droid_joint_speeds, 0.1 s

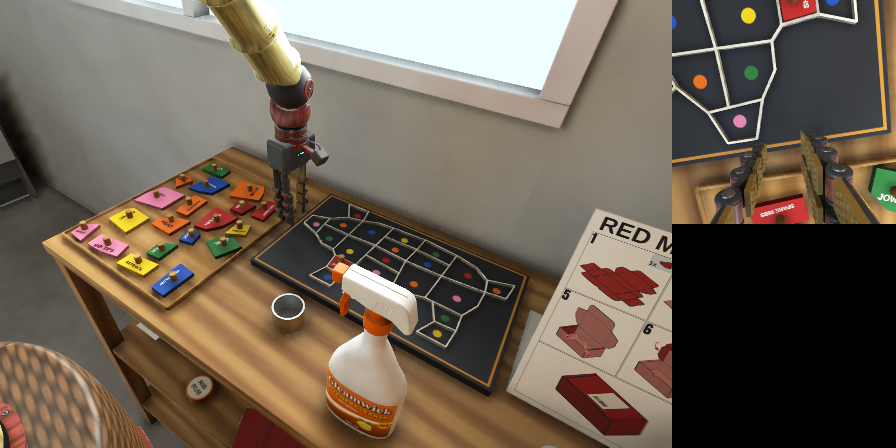R joints -21 34 27 77 -1 41 -75, 644 232 936, 1 -1 -100, -99 -11 -1, 34. Torso joints 311. Base. Camera 216 -310 1450, 57 54 -63, 72 -69 6

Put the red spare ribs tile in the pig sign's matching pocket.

[-0.33, 0.28, -0.11, -0.31, 0.00, 0.16, 0.47, 0.74, 0.000, 0.000, 0.000, 0.00]
